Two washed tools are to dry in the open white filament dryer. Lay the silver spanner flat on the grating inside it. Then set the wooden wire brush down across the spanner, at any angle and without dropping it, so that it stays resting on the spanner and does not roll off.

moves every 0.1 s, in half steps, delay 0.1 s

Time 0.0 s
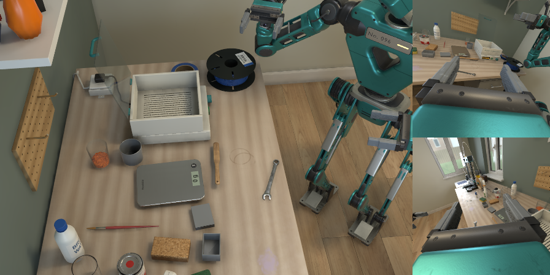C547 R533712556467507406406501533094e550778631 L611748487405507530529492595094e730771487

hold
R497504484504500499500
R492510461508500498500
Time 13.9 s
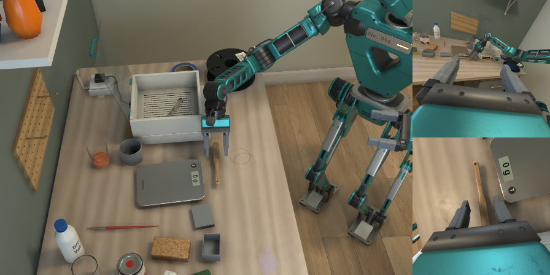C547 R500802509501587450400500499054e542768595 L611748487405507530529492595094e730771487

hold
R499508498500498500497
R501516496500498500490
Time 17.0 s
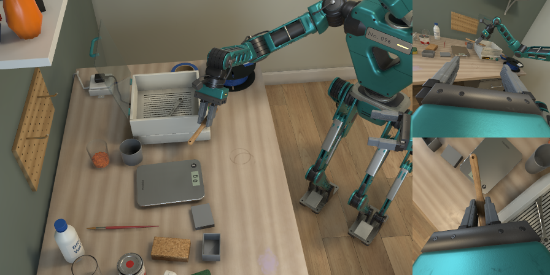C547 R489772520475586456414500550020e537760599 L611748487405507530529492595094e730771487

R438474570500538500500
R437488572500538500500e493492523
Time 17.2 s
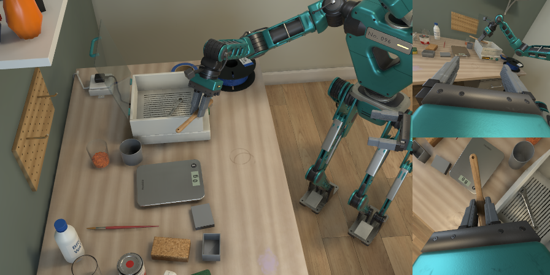C547 R482768527469586461422500562020e536757601 L611748487405507530529492595094e730771487

R435500575500538500500e496498522
R437512574502538499500
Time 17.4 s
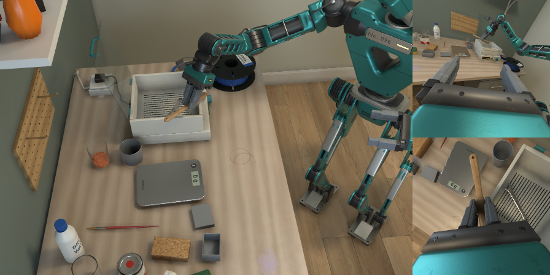C547 R475767535463586465432500573020e535756604 L611748487405507530529492595094e730771487

R437514574500538500500
R437516574500536500500
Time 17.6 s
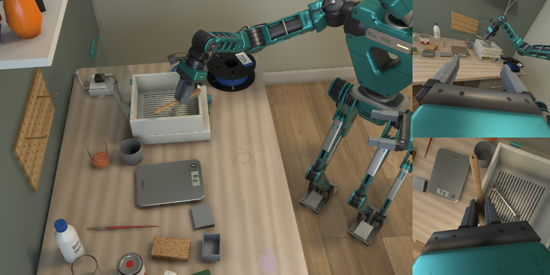C547 R468769543459587472444500583020e534756607 L611748487405507530529492595094e730771487

R440516571501534502500
R455510556501528502500
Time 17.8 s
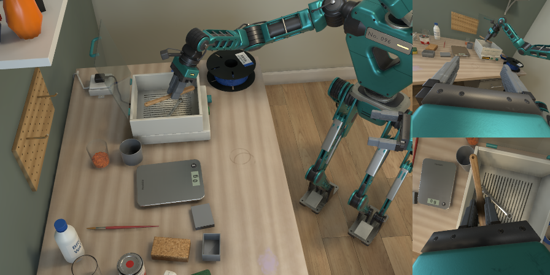C547 R461770552456587477456501590020e534755609 L611748487405507530529492595094e730771487

R470506539500520500500
R484502517500510500500
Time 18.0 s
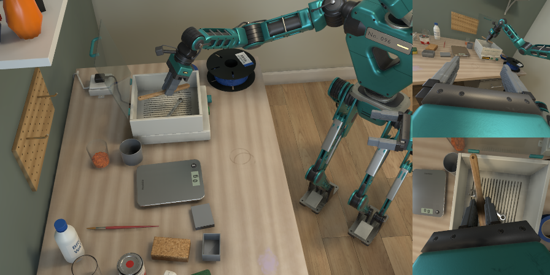C547 R456772557453586482465501594020e534754611 L611748487405507530529492595094e730771487

hold
hold
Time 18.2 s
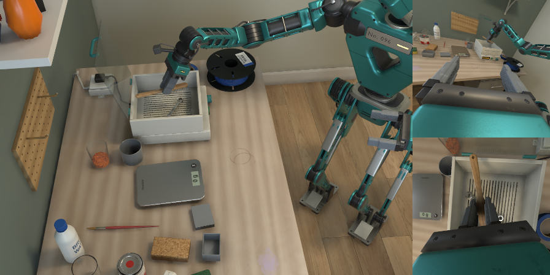C547 R455772559453586483467501595020e533753611 L611748487405507530529492595094e730771487

R502500499
hold
R500512500
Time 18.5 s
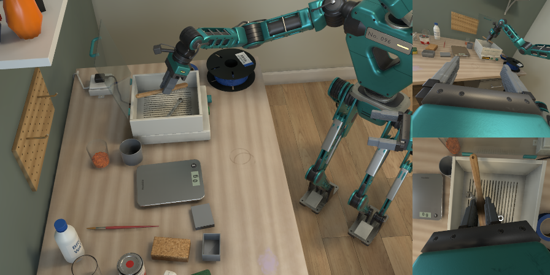C547 R455772559453586483467500594020e533754611 L611748487405507530529492595094e730771487

R500532500
R500558500
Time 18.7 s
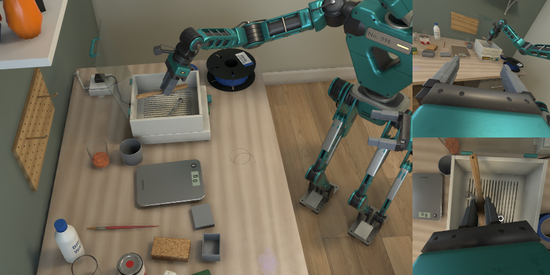C547 R455774559453586483467500594020e533754611 L611748487405507530529492595094e730771487

R500580500
R499580498
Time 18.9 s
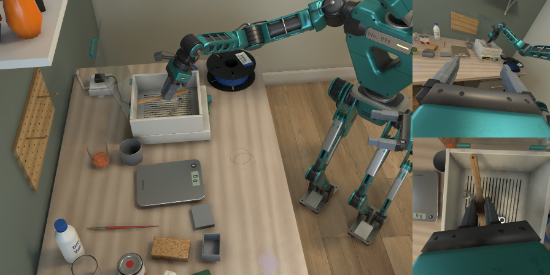C547 R455781559453586483467500594020e534756612 L611748487405507530529492595094e730771487

R500566500e510528499
R500544500
